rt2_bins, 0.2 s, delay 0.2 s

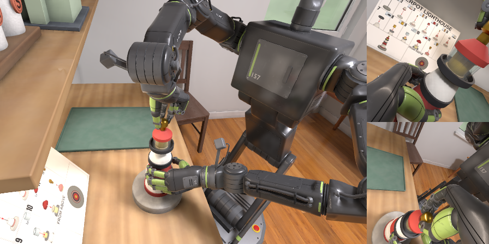R 486 -60 298, 1 -3 -100, -89 -46 1, 16, tips 16 30 124, 23 58 125, 5 63 125, -10 43 56, -22 42 51. L 483 -52 136, -1 -93 -37, -100 1 0, 60, tips 16 -10 125, 21 -83 125, 4 -87 125, -12 -93 122, -28 -83 109. Base. Camera 756 286 625, -57 -57 -59, -76 64 12

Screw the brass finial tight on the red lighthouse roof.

0 127 128 127 129 127 49 253 128 128 128 128 128 128 128 128 128 128 128 128 128 128 128 128 128 128 128 128 128 135 128 128 128 128 128 128 129 128 127 128 128 128 128 127 128 128 128 128
